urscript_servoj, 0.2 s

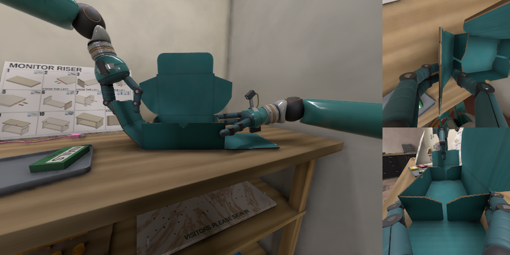R joints 63 53 -29 80 133 -64 11, 573 -101 50, 4 98 -22, 100 -4 0, 126, tips 0 -85 140, 12 79 143, -12 78 144. L joints 126 68 -96 87 -58 68 -55, 578 160 99, 1 -33 -94, -7 -94 33, 18, tips 0 18 145, 12 -17 147, -12 -17 147. Torso joints 380. Base. Head -3 13. Camera 188 -4 135, 97 -5 -23, -5 -100 0
servoj([1.0971, 0.9204, -0.4975, 1.3916, 2.3199, -1.1123, 0.1921]) # right
rq_move(0) # right
set_thumb([0.000, -0.085, 0.140]) # right
set_index([0.012, 0.079, 0.143]) # right
set_middle([-0.012, 0.078, 0.144]) # right
servoj([2.1983, 1.1939, -1.6771, 1.5204, -1.0081, 1.1929, -0.9559]) # left
rq_move(218) # left
set_thumb([0.000, 0.018, 0.145]) # left
set_index([0.012, -0.017, 0.147]) # left
set_middle([-0.012, -0.017, 0.147]) # left
set_torso([0.380])
set_base([0.000, 0.000, 0.0000])
set_head([-0.0469, 0.2286])

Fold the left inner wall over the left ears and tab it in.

servoj([1.0967, 0.9203, -0.4977, 1.3923, 2.3197, -1.1109, 0.1921]) # right
rq_move(1) # right
set_thumb([0.000, -0.081, 0.142]) # right
set_index([0.012, 0.077, 0.145]) # right
set_middle([-0.012, 0.075, 0.146]) # right
servoj([2.2774, 1.1039, -1.6995, 1.5207, -1.0734, 1.2455, -0.8263]) # left
rq_move(219) # left
set_thumb([0.000, 0.018, 0.146]) # left
set_base([0.000, 0.000, -0.0002])
